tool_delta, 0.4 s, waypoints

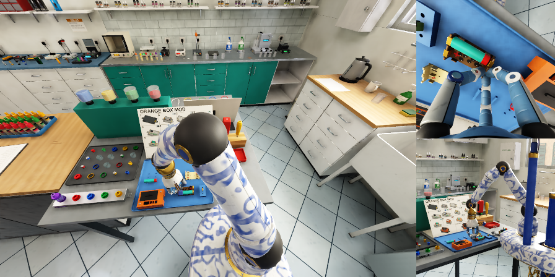R -153 687 297, 8 100 -1, -99 8 -8, 0, tips 0 -9 146, 5 4 145, -6 4 145. Base. Camera 717, 0 73 68, 100 0 0

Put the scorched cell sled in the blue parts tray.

R500501510500500500504t500515492i483489488m517489488 B501499501
